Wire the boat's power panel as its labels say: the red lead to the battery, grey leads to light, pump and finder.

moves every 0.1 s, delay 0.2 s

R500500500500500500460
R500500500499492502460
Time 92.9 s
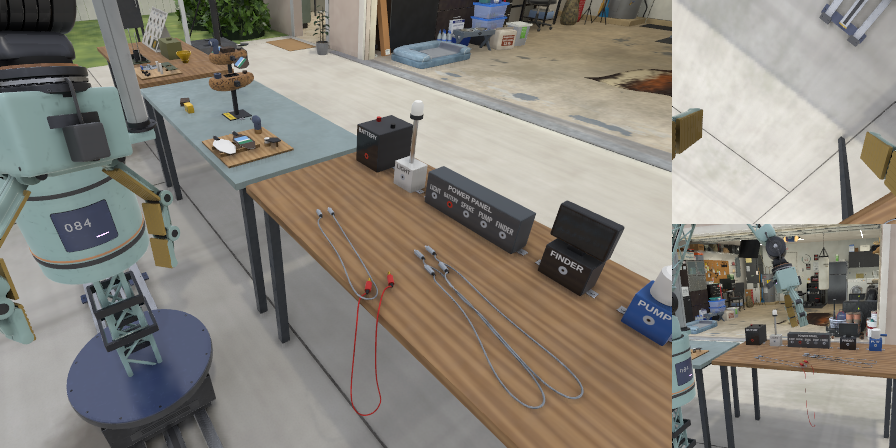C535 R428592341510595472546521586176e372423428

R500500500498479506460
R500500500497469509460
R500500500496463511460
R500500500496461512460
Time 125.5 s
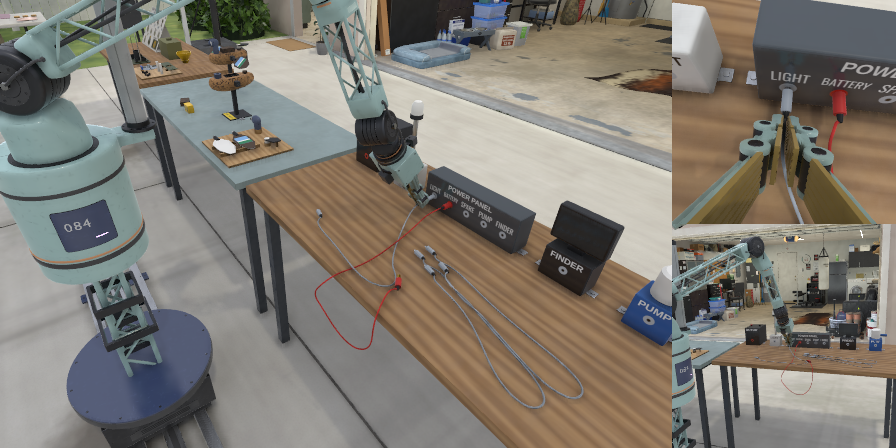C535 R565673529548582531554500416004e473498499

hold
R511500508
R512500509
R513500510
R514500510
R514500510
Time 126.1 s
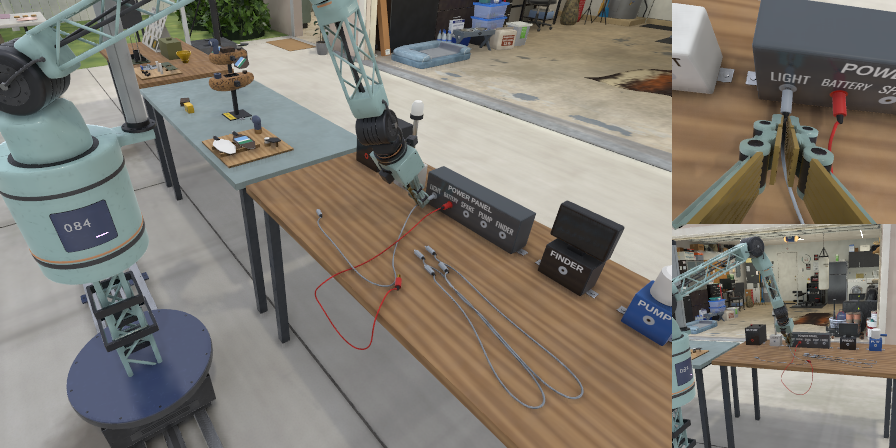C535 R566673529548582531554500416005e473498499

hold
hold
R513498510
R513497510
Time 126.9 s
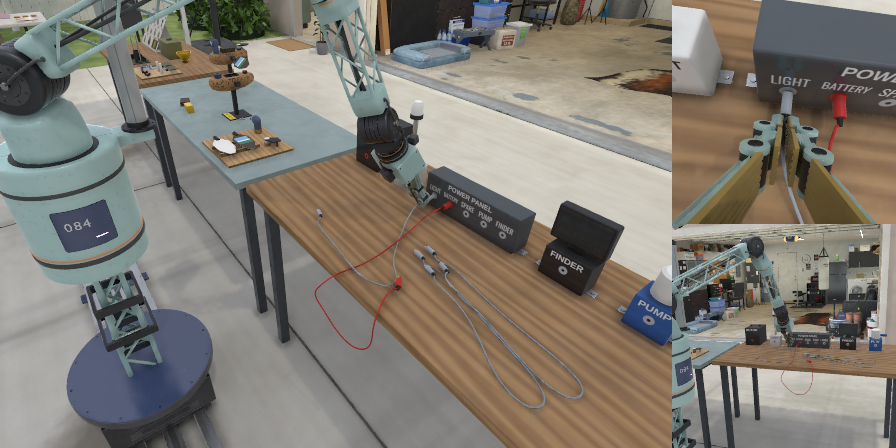C535 R566672529547583530554500416005e473498500

R515497511
R516497512
R517498512
hold
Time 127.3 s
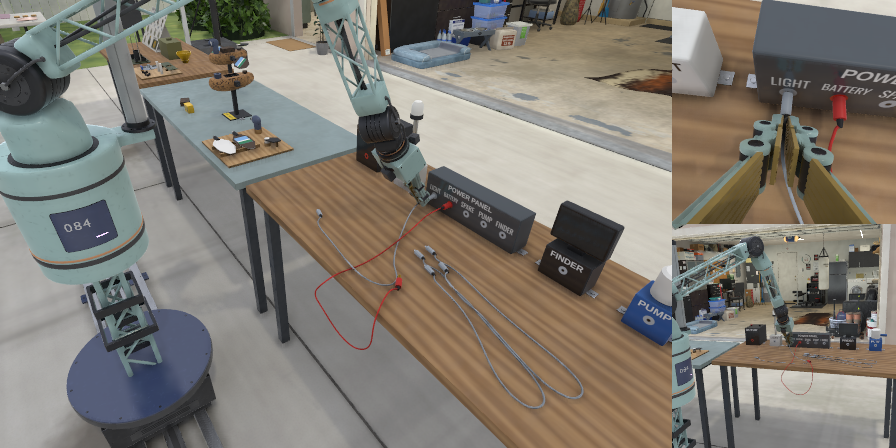C535 R567672530547583530554500416004e473497500

hold
R506500504502500497500
R498500499
R497501498
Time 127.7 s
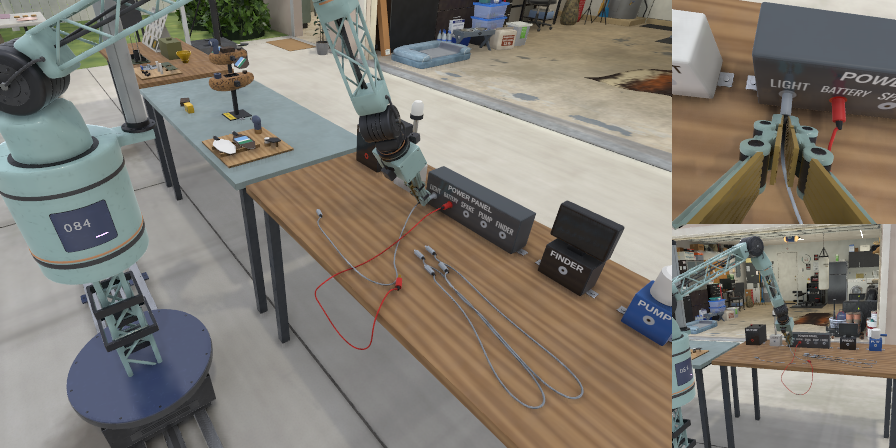C535 R567672530547583530554500416004e473497500

R498501499
hold
hold
R500500501500500500520
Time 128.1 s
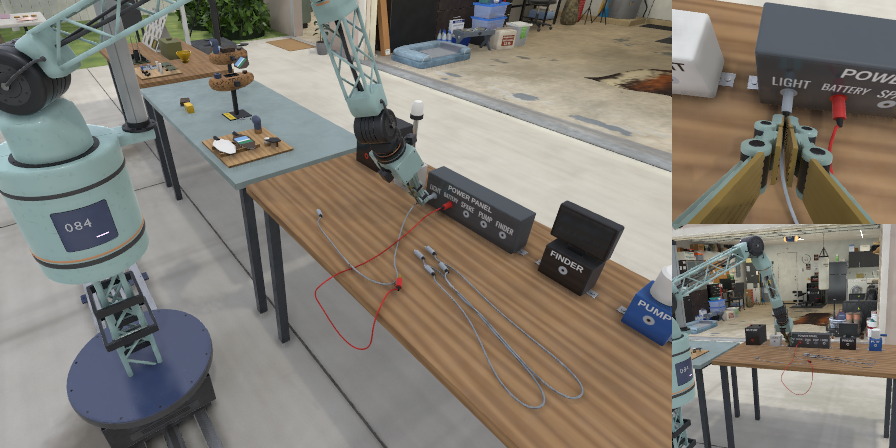C535 R566672529549581531554500416003e473497499

hold
hold
hold
hold
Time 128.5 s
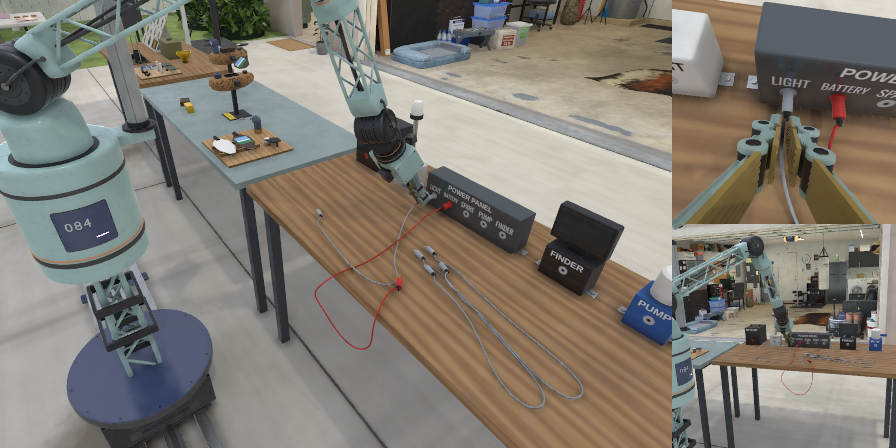C535 R566672529549581531554500416014e473497499

hold
R500500499500499500500
R496494498500495500500
R491487496500491500500
R481481494501486500500
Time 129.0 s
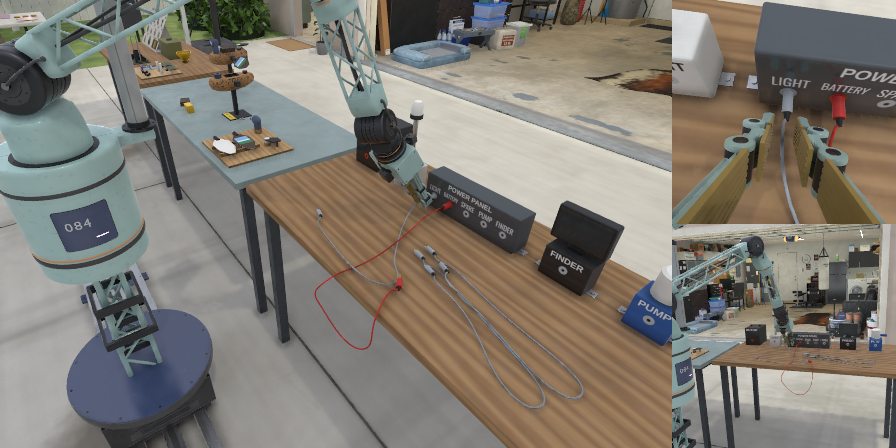C535 R566672529549581531554500416026e473497499

R472480493501482501500
R463481492500480501500
R456484493500479501500
R451489494501479501500
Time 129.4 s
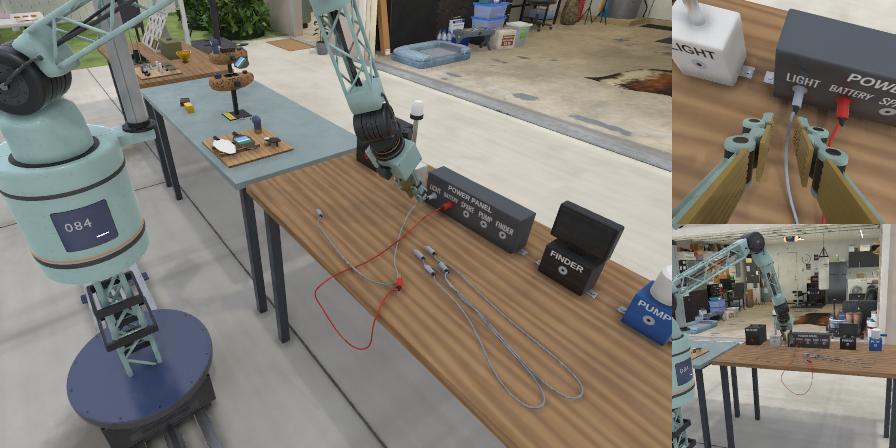C535 R559665527543581539568499427026e470491493

R447493493501479502500
R445496494501478502500
R443498495500478502500
R443501495500479503500
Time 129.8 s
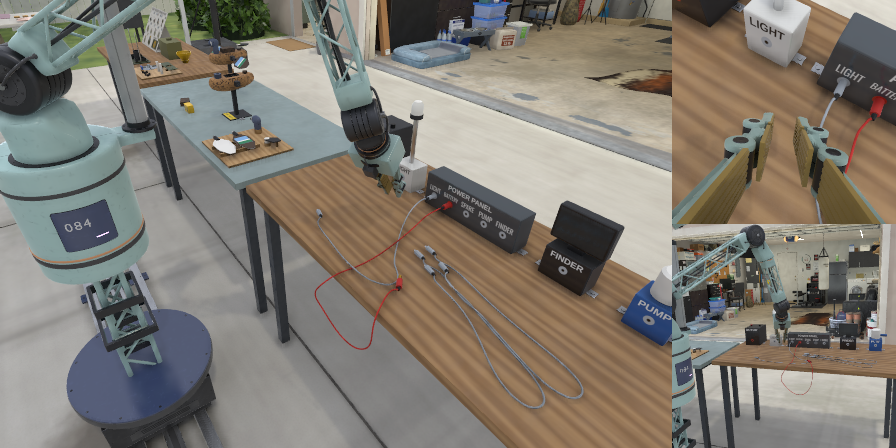C535 R540660524531581549586498449026e466483484

R444502495500479503500
R446504495501478503500
R448507496500478502500
R453508497500478502500
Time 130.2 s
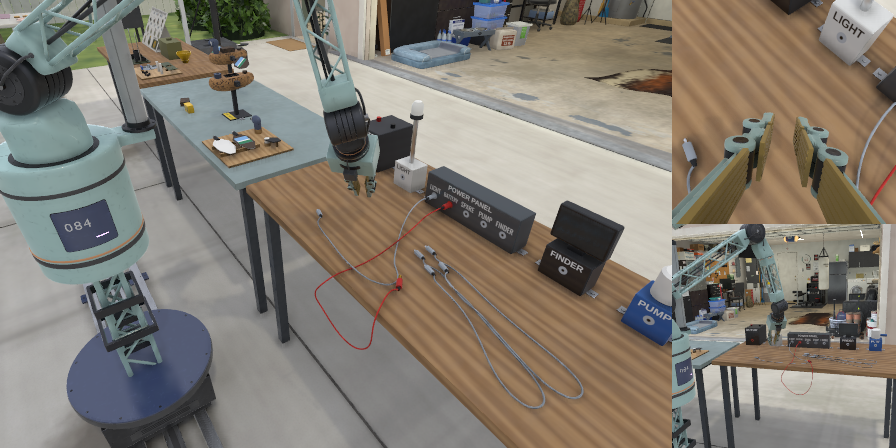C535 R517659522516582555597498475026e463479479

R458509498500479502500
R466510498500479503500
R473510498500479502500
R483509499499482502500
